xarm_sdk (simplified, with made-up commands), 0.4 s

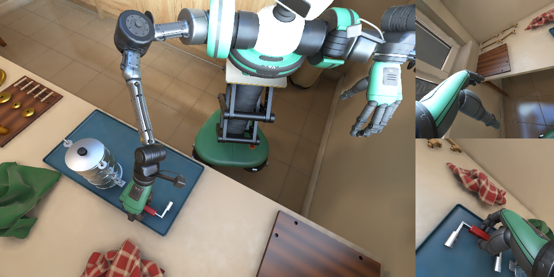R 639 -399 19, 0 0 -100, 90 -44 0, 21, tips 15 30 124, 24 66 125, 6 65 125, -9 40 66, -21 39 59. L 416 152 299, 0 0 -100, -100 0 0, 96, tips 15 12 123, 21 -106 124, 4 -106 125, -13 -107 122, -28 -104 102. Base. Camera 757 -244 710, -49 4 -87, -5 100 7
right.set_servo_cartesian([639.4, -398.9, 18.6, 179.7, -0.1, 64.1])
right.set_gripper_position(187)
right.move_thumb(15.2, 29.6, 124.2)
right.move_index(23.5, 66.2, 125.3)
right.move_middle(6.3, 65.3, 125.1)
right.move_ring(-9.4, 40.3, 65.7)
right.move_little(-21.2, 39.2, 59.3)
left.set_servo_cartesian([415.6, 152.1, 298.9, -180.0, -0.1, -90.0])
left.set_gripper_position(850)
left.move_thumb(15.1, 12.0, 123.1)
left.move_index(21.1, -105.7, 124.2)
left.move_middle(4.0, -106.2, 125.3)
left.move_ring(-12.5, -106.9, 121.6)
left.move_little(-28.1, -104.4, 102.2)
base.move(0.0, 0.0, 0.0)

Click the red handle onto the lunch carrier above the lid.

right.set_servo_cartesian([639.3, -398.7, 17.5, 179.8, -0.1, 64.1])
right.set_gripper_position(2)
right.move_thumb(15.2, 33.1, 124.2)
right.move_index(23.6, 58.2, 125.6)
right.move_middle(6.3, 60.3, 124.9)
right.move_little(-20.6, 38.6, 59.2)
left.set_servo_cartesian([415.9, 152.2, 298.9, -180.0, -0.1, -90.0])
